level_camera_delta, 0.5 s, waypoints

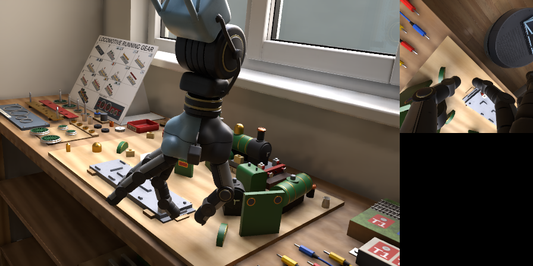R 2 333 603, -7 100 1, -99 -7 12, 24, tips 0 -25 176, 30 124 157, 0 23 178, -30 124 157. Camera 397, 2 30 95, 100 -7 0

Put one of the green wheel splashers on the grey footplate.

R555499498537511493495t500504499i500497504m500495499r500497504
